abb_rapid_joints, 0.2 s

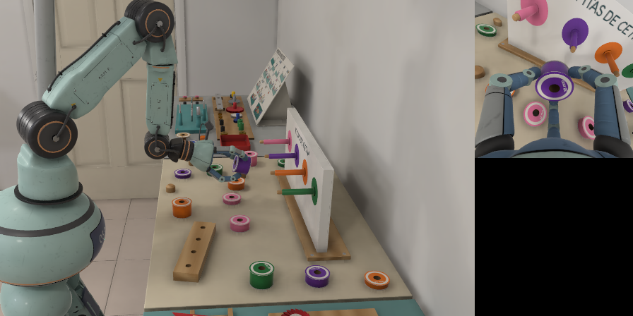R joints -31 39 141 26 -77 95, 478 177 123, 95 8 -31, 5 -99 -9, 51, tips 0 -32 146, 29 17 146, -30 17 146. Torso joints 306. Base. Camera 349 -1236 729, 8 92 -38, 100 -8 1
MoveAbsJ [-30.9,39.1,140.5,26.3,-77.3,94.5], vmax, fine, tool0;
g_MoveTo 50.8;
Set_thumb [0.0,-32.2,146.2];
Set_index [29.3,17.5,145.9];
Set_middle [-29.7,16.6,146.2];
Set_torso [306.2];
Set_base [0.0,0.0,0.0];

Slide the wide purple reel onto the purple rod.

MoveAbsJ [-31.7,46.1,137.8,30.9,-93.8,92.8], vmax, fine, tool0;
g_MoveTo 35.9;
Set_thumb [0.0,-20.4,142.6];
Set_index [14.9,8.7,140.6];
Set_middle [-14.6,7.8,141.0];
Set_base [-0.1,0.0,0.0];
